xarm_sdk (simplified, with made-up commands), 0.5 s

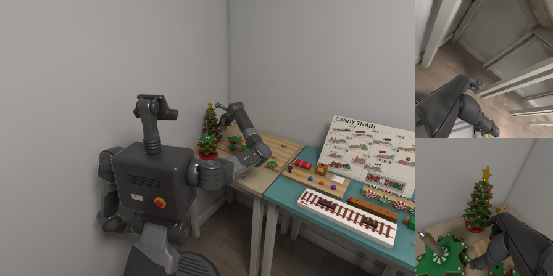R 614 -92 1011, -13 39 -91, 95 30 -1, 59, tips 15 -4 124, 15 96 126, 6 43 74, -10 40 65, -22 40 58. L 180 0 493, -18 -96 -22, -94 10 33, 96, tips 15 12 123, 21 -106 124, 4 -106 125, -13 -107 122, -28 -104 102. Base. Camera -620 -468 1670, 82 31 -49, 32 -95 -6
right.set_servo_cartesian([613.6, -92.4, 1011.1, -179.7, -24.1, 107.6])
right.set_gripper_position(523)
right.move_thumb(15.2, -4.1, 124.4)
right.move_index(14.9, 96.5, 125.8)
right.move_middle(6.1, 43.3, 73.7)
right.move_ring(-9.9, 40.3, 64.7)
right.move_little(-21.8, 39.7, 58.2)
left.set_servo_cartesian([180.3, 0.2, 493.5, 124.1, -66.4, -42.4])
left.set_gripper_position(850)
left.move_thumb(15.0, 12.0, 123.1)
left.move_index(21.1, -105.7, 124.2)
left.move_middle(4.0, -106.2, 125.3)
left.move_ring(-12.5, -106.9, 121.5)
left.move_little(-28.2, -104.4, 102.2)
base.move(0.0, 0.0, 0.0)

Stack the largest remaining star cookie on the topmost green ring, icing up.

right.set_servo_cartesian([695.3, -151.5, 957.1, -179.8, -24.3, 84.8])
right.set_gripper_position(521)
right.move_thumb(15.2, -3.5, 124.5)
right.move_index(15.0, 96.7, 125.8)
right.move_middle(5.8, 43.9, 73.2)
right.move_ring(-9.9, 39.8, 65.5)
right.move_little(-20.8, 38.7, 59.8)
left.set_servo_cartesian([180.3, 0.2, 493.5, 124.2, -66.4, -42.5])
base.move(0.1, -0.1, 0.0)
